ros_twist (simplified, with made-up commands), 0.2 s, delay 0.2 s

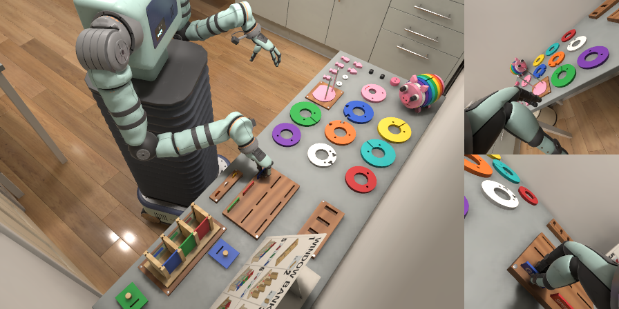R 437 -201 33, 0 0 -100, 92 -39 0, 1, tips 13 32 105, 18 45 106, 3 45 107. L 342 217 139, 0 0 -100, -100 0 0, 81, tips 13 10 103, 18 -89 104, 3 -90 105. Base. Camera 535 -814 1023, -18 54 -82, 96 28 -3

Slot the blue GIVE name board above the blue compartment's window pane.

right_twist: {linear: {x: 0.001, y: -0.001, z: 0.028}, angular: {x: 0.00, y: 0.00, z: 0.00}}
right_gripper: {position: 0.000}
right_thumb: {thumb_x: 0.000, thumb_y: 0.000, thumb_z: 0.000}
right_index: {index_x: 0.000, index_y: 0.000, index_z: 0.000}
right_middle: {middle_x: 0.000, middle_y: 0.000, middle_z: 0.000}
left_twist: {linear: {x: 0.000, y: 0.000, z: 0.000}, angular: {x: 0.00, y: 0.00, z: 0.00}}
left_gripper: {position: 0.081}
left_thumb: {thumb_x: 0.000, thumb_y: 0.000, thumb_z: 0.000}
left_index: {index_x: 0.000, index_y: 0.000, index_z: 0.000}
left_middle: {middle_x: 0.000, middle_y: 0.000, middle_z: 0.000}
cmd_vel: {linear: {x: 0.000, y: 0.000}, angular: {z: 0.00}}
